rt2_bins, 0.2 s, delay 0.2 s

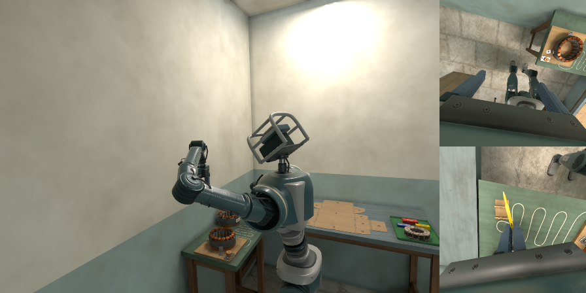R 375 -515 95, 1 -1 -100, -40 91 -1, 5. L 351 201 466, 0 0 -100, 0 -100 0, 110. Base. Camera -259 1061 791, 50 -86 -11, -87 -49 -5

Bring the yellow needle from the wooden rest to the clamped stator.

0 121 170 131 127 129 190 255 128 128 128 128 128 128 0 128 128 128
